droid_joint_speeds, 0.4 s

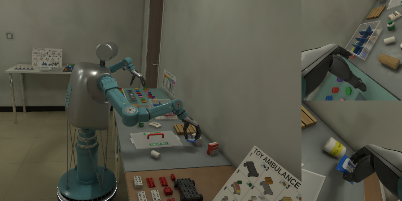R joints 26 70 -4 93 44 -70 27, 524 -594 853, -4 -18 -98, 91 -40 4, 40, tips 15 18 124, 21 73 125, 4 73 125. L joints 71 62 -36 127 79 -83 21, 475 233 973, 0 0 -100, -82 57 0, 96, tips 15 12 123, 21 -106 124, 4 -106 125. Torso joints 201. Base. Camera -259 -1683 1482, 40 87 -30, 92 -40 7

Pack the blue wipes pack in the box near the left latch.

[0.03, -0.06, -0.06, 0.57, 0.08, -0.08, -0.01, 0.62, 0.000, 0.000, 0.000, 0.000, 0.000, 0.000, 0.000, 0.000, 0.000, 0.00, 0.00, 0.00, 0.00, 0.00, 0.00, 0.00, 0.00, 0.000, 0.000, 0.000, 0.000, 0.000, 0.000, 0.000, 0.000, 0.000, 0.000, 0.000, 0.000, 0.000]
